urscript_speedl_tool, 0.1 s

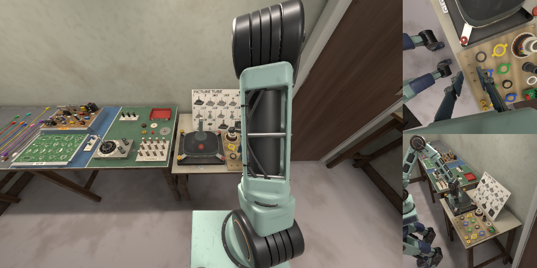R 218 636 406, -1 100 -1, 8 1 100, 40. Base. Camera 752, 0 75 66, 100 0 0

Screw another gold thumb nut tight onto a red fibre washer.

speedl(in_tool([-0.217, -0.014, 0.060, -0.03, 0.02, -0.92]), a=5)
rq_move(181)
set_base([0.000, 0.000, 0.00])
